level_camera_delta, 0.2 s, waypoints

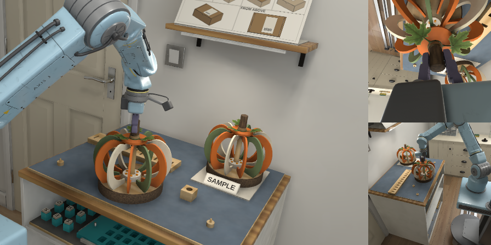R -99 394 990, 0 100 0, -4 0 100, 25. Base. Camera 610, 4 34 94, 99 -12 0

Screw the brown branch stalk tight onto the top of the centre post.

R497502501500527500494 B500500500
